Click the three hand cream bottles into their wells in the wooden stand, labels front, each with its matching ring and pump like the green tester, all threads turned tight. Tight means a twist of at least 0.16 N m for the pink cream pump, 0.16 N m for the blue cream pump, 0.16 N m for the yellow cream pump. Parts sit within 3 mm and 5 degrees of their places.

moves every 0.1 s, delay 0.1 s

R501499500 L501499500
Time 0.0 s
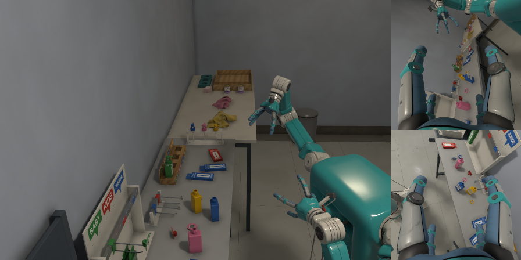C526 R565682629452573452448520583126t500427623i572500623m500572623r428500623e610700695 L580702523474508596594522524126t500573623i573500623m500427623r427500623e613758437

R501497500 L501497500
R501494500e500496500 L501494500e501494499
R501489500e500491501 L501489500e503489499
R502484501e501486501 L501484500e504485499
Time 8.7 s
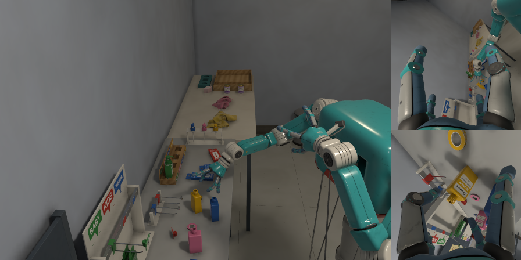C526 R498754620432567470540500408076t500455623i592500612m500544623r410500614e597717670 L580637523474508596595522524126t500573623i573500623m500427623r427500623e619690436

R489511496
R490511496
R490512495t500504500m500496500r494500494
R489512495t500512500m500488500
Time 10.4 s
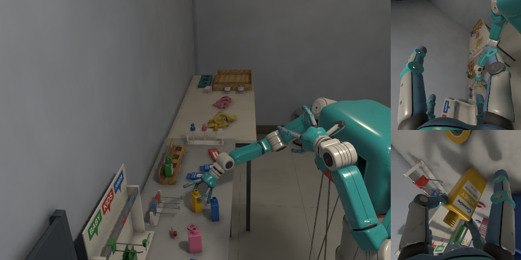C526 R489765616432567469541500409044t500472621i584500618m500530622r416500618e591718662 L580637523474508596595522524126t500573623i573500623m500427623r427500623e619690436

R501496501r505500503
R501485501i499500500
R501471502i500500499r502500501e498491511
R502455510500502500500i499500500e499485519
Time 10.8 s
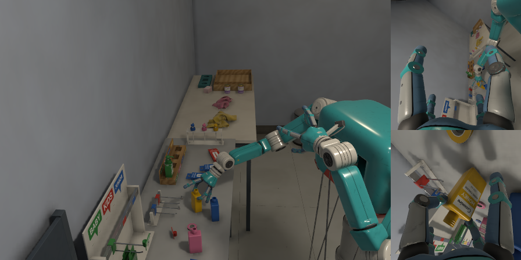C526 R489761617432567469541500409044t500472621i580500620m500530622r421500621e591716664 L580637523474508596595522524126t500573623i573500623m500427623r427500623e619690436

R504445522500504500500i497500501e502481525
R507447536500505500500i495500502e508479530
R509455548500505500500e513477533
R510465556500505500500e517477534
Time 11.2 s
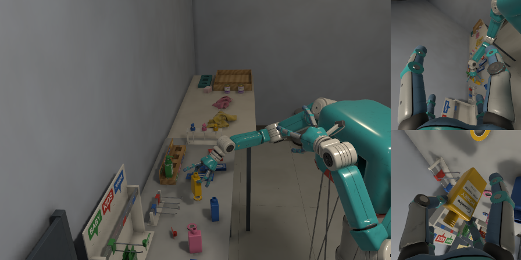C526 R491740628430567474535500406044t500472621i577500621m500530622r422500621e593708676 L580637523474508596595522524126t500573623i573500623m500427623r427500623e619690436

R510472559500506501500e520478531
R510479562500506501500e522479528
R510483564500507500500
R511488565500507500500
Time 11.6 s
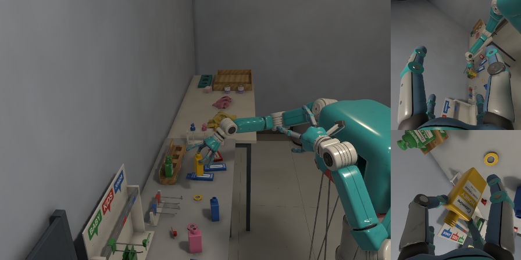C526 R494730654428566480527500404044t500472621i575500622m500530622r422500621e602698689 L580637523474508596595522524126t500573623i573500623m500427623r427500623e619690436

R511492564500506500500
R511495565500506500500
R510496565500506500500
R510496562500505500500
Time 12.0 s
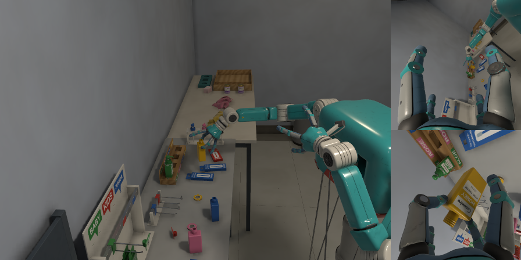C526 R498727683427567487518500402044t500472621i575500622m500530622r422500621e610692695 L580637523474508596595522524126t500573623i573500623m500427623r427500623e619690436

R509495556500504501500
R507496543500503501500
R506496529500502500500
R503496514
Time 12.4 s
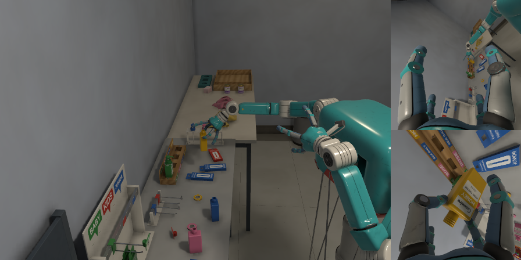C526 R501726704426566490512499401044t500472621i575500622m500530622r422500621e611690697 L580637523474508596595522524126t500573623i573500623m500427623r427500623e619690436

hold
R501499500
R501499500
hold
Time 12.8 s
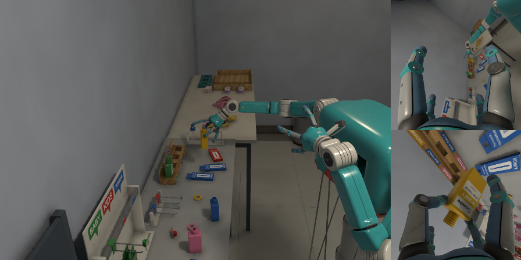C526 R501726707426567491512500401044t500472621i575500622m500530622r422500621e611690697 L580637523474508596595522524126t500573623i573500623m500427623r427500623e619690436

Rt500538473m500449452r501500500 B502500495
B505500486
B509500473
R502498501r502500501 L501499501 B513499462
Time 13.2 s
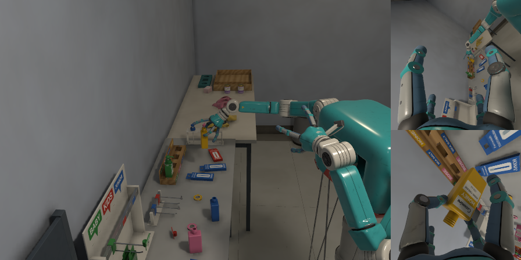C526 R503726710426567493510500400044t500472621i575500622m500530622r423500621e614690698 L578637524476508597595522522126t500573623i573500623m500427623r427500623e612690437

B516498454
R500499501 B519497447
L499499501 B522496441
B524494439
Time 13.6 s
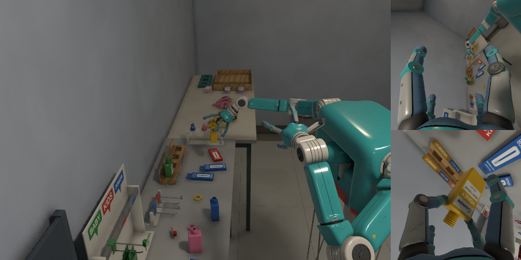C526 R522726730426567504494500400044t500472621i575500622m500530622r425500622e631690701 L566637535491508599597522507126t500573623i573500623m500427623r427500623e584690444

B526492440
R500499500 B527490442
B528488440
R501499500500501500500 B528487439
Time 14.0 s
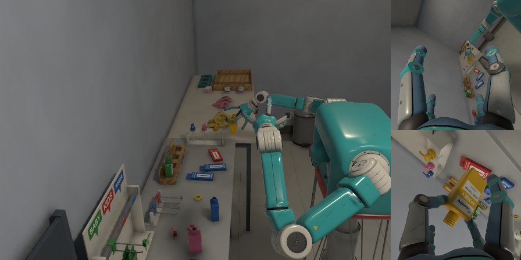C526 R554726754429567522471500404044t500472621i575500622m500530622r425500622e653690700 L551637554515508599596522484126t500573623i573500623m500427623r427500623e547690462

B528484440
B527482443
R500498500 B526481446
R500498500 B525479451
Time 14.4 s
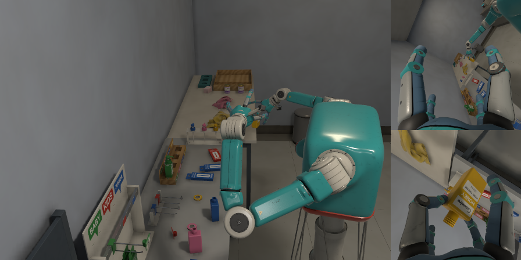C526 R589726770436567538449500414044t500472621i575500622m500530622r425500622e673690694 L540637576537508593590522462126t500573623i573500623m500427623r427500623e515690486

B524477458
B522475465
R499498500 B521474473
B519473482
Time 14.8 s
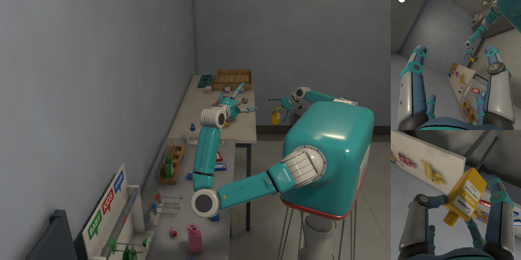C526 R619726776444567549434500425044t500472621i575500622m500530622r425500622e686690687 L536637594553508584581522446126t500573623i573500623m500427623r427500623e496690509

B515472492
R500499499 B511471502
L502498497
R501497498 B505470521
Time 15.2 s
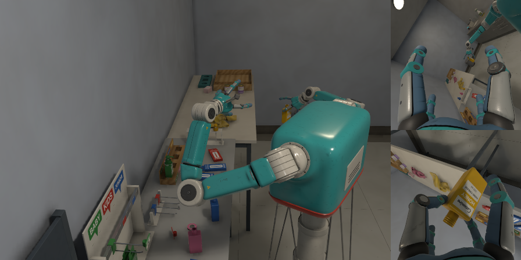C526 R628726778447567552429500429044t500472621i575500622m500530622r425500622e688690686 L533637602559508581578522441126t500573623i573500623m500427623r427500623e491690515

R499497499 B506471523
R500499500500499500500 B510471532
Rt500538474m500449451 B514472551
R498499500 L499499499 B517473572
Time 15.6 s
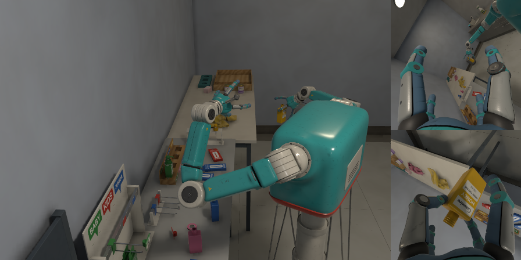C526 R618726780445566550433500426044t500472621i575500622m500530622r425500622e680690691 L531637600556508583580522444126t500573623i573500623m500427623r427500623e490690513

R497498499 B518474587
B520476597
R499498500 L500499499 B522478603
B524481606
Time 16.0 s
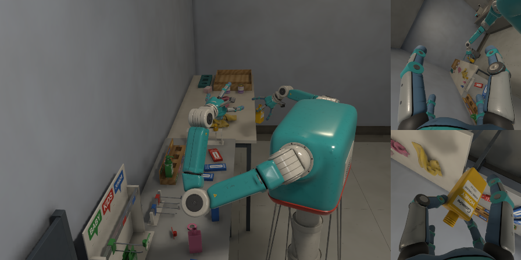C526 R576726782437566540446500416044t500472621i575500622m500530622r425500622e650690707 L521637590541508591588522459126t500573623i573500623m500427623r427500623e497690496

R499498499 B525483609
B525485608
B524488605
B524490599
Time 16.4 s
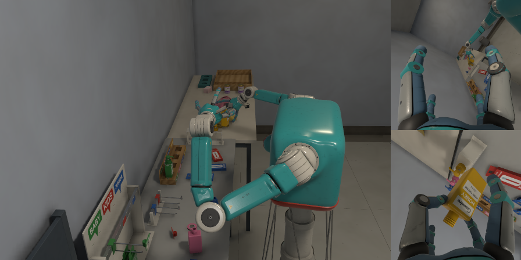C526 R521726774429567525467500406044t500472621i575500622m500530622r425500622e610690718 L511637575519508598595522480126t500573623i573500623m500427623r427500623e509690477

L500499499 B522493590
B520494580
R501498500 B516496565
B513498547
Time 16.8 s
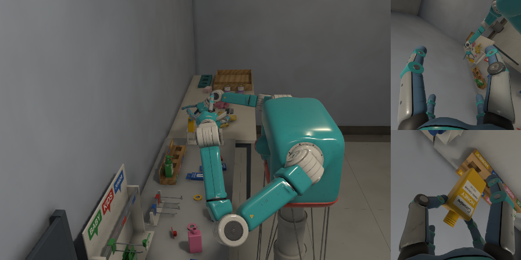C526 R474726757426567509487500401044t500472621i575500622m500530622r425500622e575690720 L505637559498508600598522500126t500573623i573500623m500427623r427500623e523690465

R503498501 B509500531
L501499501 B505501516
L502498501
R505497501
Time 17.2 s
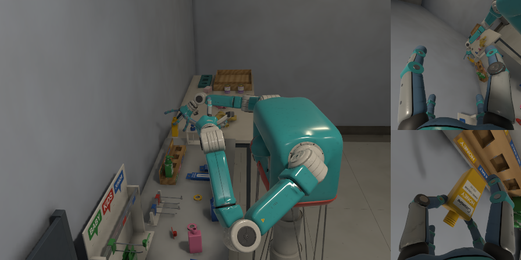C526 R458726749426567504494500400044t500472621i575500622m500530622r425500622e565690720 L503637554491508599597522507126t500573623i573500623m500427623r427500623e527690462

hold
hold
L499500500
hold
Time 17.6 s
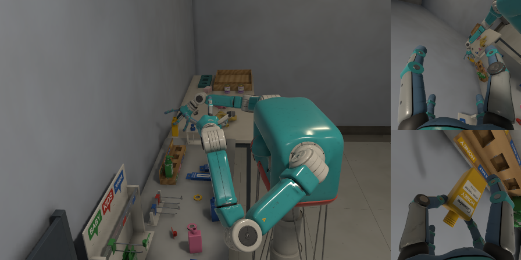C526 R458726749425567504494500400044t500472621i575500622m500530622r425500622e565690720 L504637554491508599597522507126t500573623i573500623m500427623r427500623e527690462

hold
hold
hold
R503507507 B500500500
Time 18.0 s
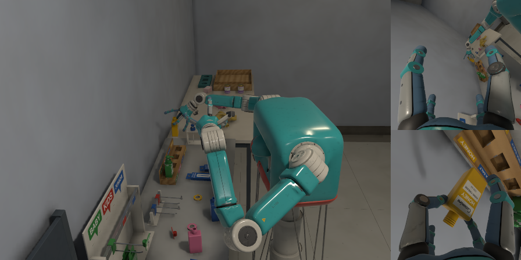C526 R458726749425567504494500400044t500472621i575500622m500530622r425500622e565690720 L504637554491508599597522507126t500573623i573500623m500427623r427500623e527690462

R507517515500501500500
R510530523499503501500
R510538527499503501500
R509540523499503501500
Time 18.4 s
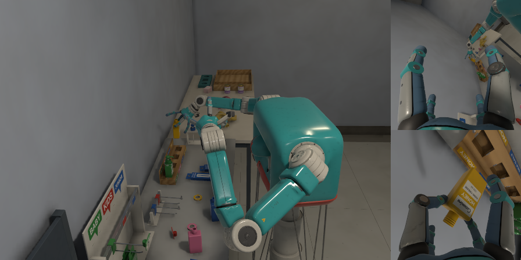C526 R461736756425566505492499400044t500472621i575500622m500530622r425500622e562695717 L504637554491508599597522507126t500573623i573500623m500427623r427500623e527690462

R506534515500503501500
R504525508
R502515503
R501508501
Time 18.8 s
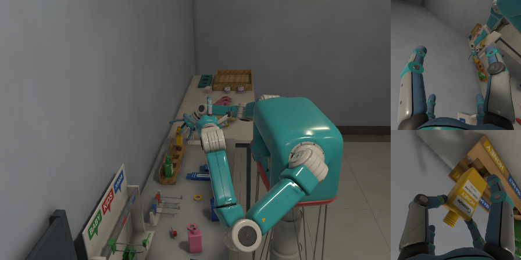C526 R463750762425566507489498401045t500472621i575500622m500530622r425500622e557700713 L504637554491508599597522507126t500573623i573500623m500427623r427500623e527690462

R501503500
hold
hold
hold
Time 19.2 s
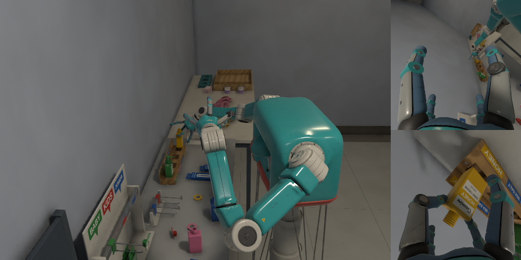C526 R463752762425566507489499401046t500472621i575500622m500531622r425500622e557701713 L504637554491508599597522507126t500573623i573500623m500427623r427500623e527690462

R497501499500500499500
R494504498500500498500
R493505497500500497500
R495505498
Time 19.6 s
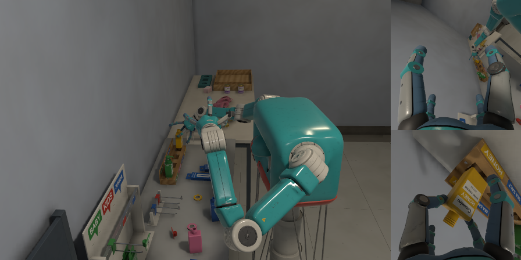C526 R461754762426567507489499401046t500471621i575500622m500531622r425500622e553700712 L504637554491508599597522507126t500573623i573500623m500427623r427500623e527690462

R497505499501500499500
R499505499
R500504500
R501504500
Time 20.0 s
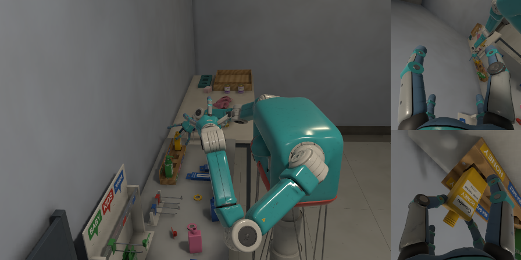C526 R460756761427568508489500401046t500471621i575500622m500531622r425500622e550701710 L504637554491508599597522507126t500573623i573500623m500427623r427500623e527690462

R500505500
R501506500t500538475m500448450
hold
hold
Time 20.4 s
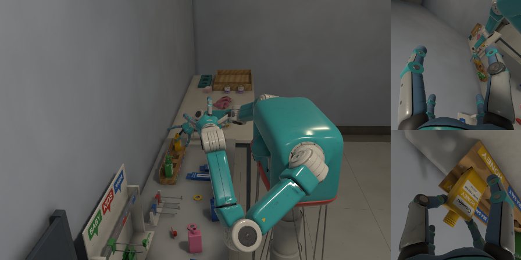C526 R460760761428568508489500401046t500471621i575500622m500531622r425500622e548701709 L504637554491508599597522507126t500573623i573500623m500427623r427500623e527690462

hold
hold
hold
R500498500
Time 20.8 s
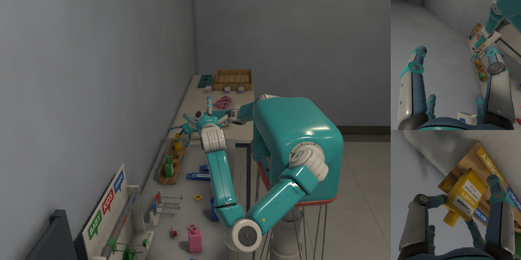C526 R460759761427568508489500401046t500471622i575500622m500531622r425500622e549701709 L504637554491508599597522507126t500573623i573500623m500427623r427500623e527690462

Re500493504
Re501489507
Re501489507
R501498500
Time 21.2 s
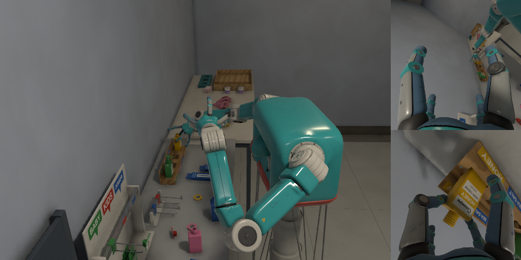C526 R459759761427568508489500401046t500471622i575500622m500531622r425500622e549698711 L504637554491508599597522507126t500573623i573500623m500427623r427500623e527690462

R501497501e500491504
Re499489505
hold
Re498491503
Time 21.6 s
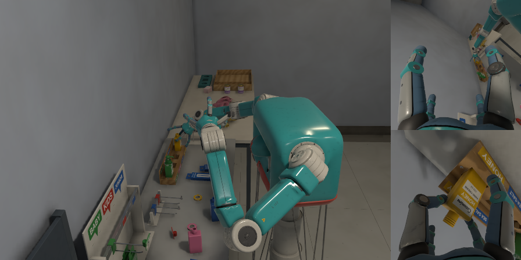C526 R460759761428569508489500401046t500471622i575500622m500531622r425500622e548695713 L504637554491508599597522507126t500573623i573500623m500427623r427500623e527690462

R500497499
Re497490504
hold
Re496491502
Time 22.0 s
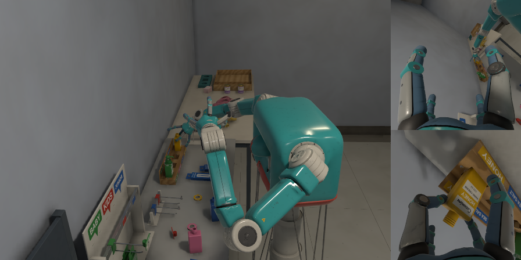C526 R460759761428569508489500401046t500471622i575500622m500531622r425500622e547691714 L504637554491508599597522507126t500573623i573500623m500427623r427500623e527690462

hold
Re495492502
hold
R500500501
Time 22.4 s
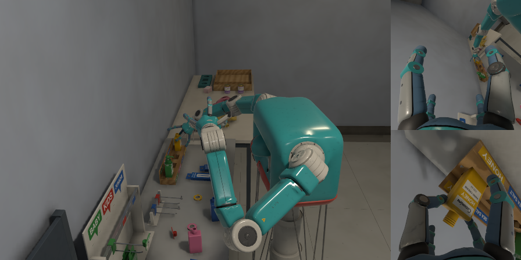C526 R460760761428569508489500401046t500471622i575500622m500531622r425500622e546688714 L504637554491508599597522507126t500573623i573500623m500427623r427500623e527690462

R501503500
R501504499
R501505499
R501504500
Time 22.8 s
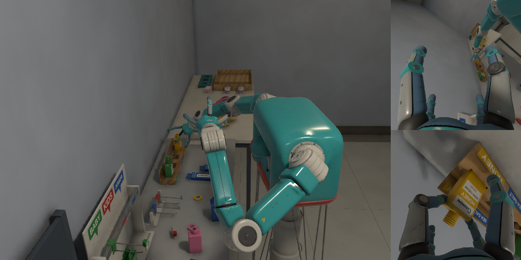C526 R460762761428569508489500401046t500471622i575500622m500531622r425500622e544690713 L504637554491508599597522507126t500573623i573500623m500427623r427500623e527690462

R500504500
R501504500
R501504500
R501506500
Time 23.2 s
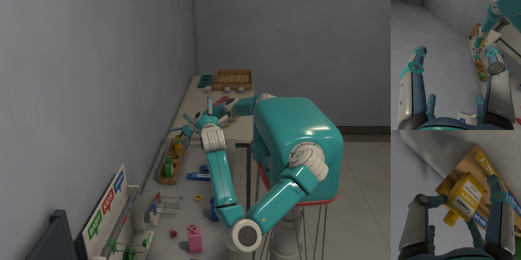C526 R460763761428569508489500401046t500471622i575500622m500531622r425500622e542693711 L504637554491508599597522507126t500573623i573500623m500427623r427500623e527690462

R500508500
R501510499
R502512499500500499500
R502514497
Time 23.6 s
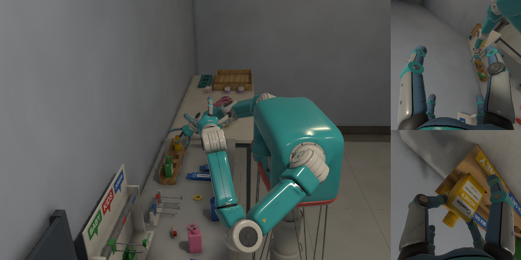C526 R459764762427568508489500401046t500471621i575500622m500531621r425500622e538695707 L504637553491507599597522507126t500573623i573500623m500427623r427500623e527690462

R502515496t500540471m500448455
R502513497
R502510497e505501504
R501508497e509497508
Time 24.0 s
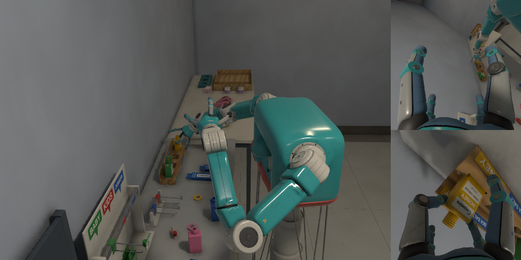C526 R459764762427567508488500401046t500472621i575500622m500532621r425500622e537695707 L504637553491507599597522507126t500573623i573500623m500427623r427500623e527690462

R502506498e509496508
R502504497e507497507
Re504499503
hold
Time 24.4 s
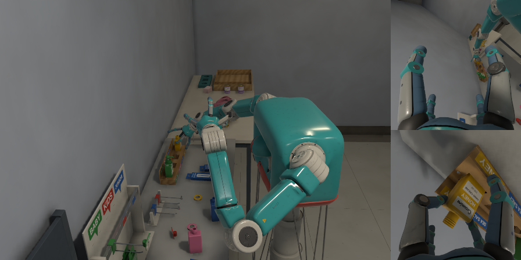C526 R460764762427568508489500401046t500472621i575500622m500532621r425500622e541693710 L504637554491508599597522507126t500573623i573500623m500427623r427500623e527690462

hold
R501506498t500536476m500450462
R500507499t500519492m500472489
Rt500499500m500499501
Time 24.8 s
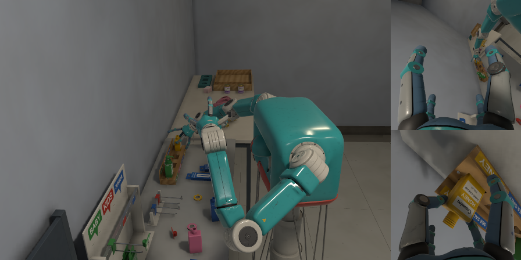C526 R460764762427568508489500401046t500472621i575500622m500532621r425500622e540694709 L504637554491508599597522507126t500573623i573500623m500427623r427500623e527690462

R501505498t500498500m500501500
R501499498t500497500m500501500
R500490498t500505500i520500487m500491499r480500487
R501485497t500523491i517500490m500466485r483500490
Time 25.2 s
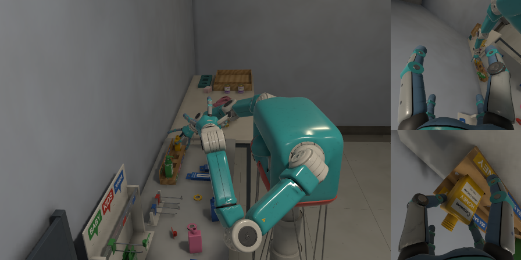C526 R459764761428569508489500401052t500469621i575500622m500535622r425500622e543691712 L504637554491508599597522507126t500573623i573500623m500427623r427500623e527690462

R501485497t500537478i510500495m500451465r490500494
R501490499t500540471i498500502m500449456r504500502
R501496500t500541470m500449456r505500504
Ri494500504r506500504
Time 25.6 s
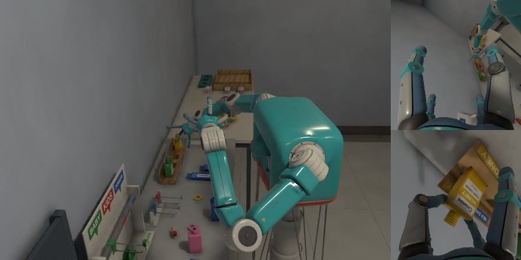C526 R460760761428569508489500401046t500471621i588500615m500531622r413500616e545687715 L504637554491508599597522507126t500573623i573500623m500427623r427500623e527690462

Ri494500504r506500503
Rt500539472i494500503r503500502
Ri495500503r503500502
Ri496500502r504500502
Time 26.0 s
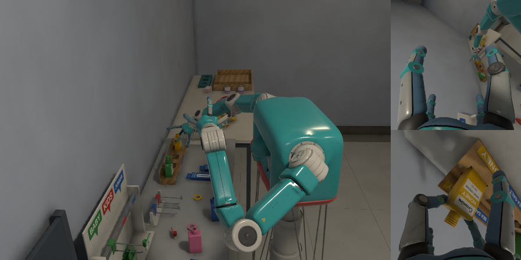C526 R460760761428569508489500401046t500472621i581500619m500531622r418500619e545687715 L504637554491508599597522507126t500573623i573500623m500427623r427500623e527690462

R501497500i496500502r502500501
R501497500500500501500
R501499500r501500500
R501502500
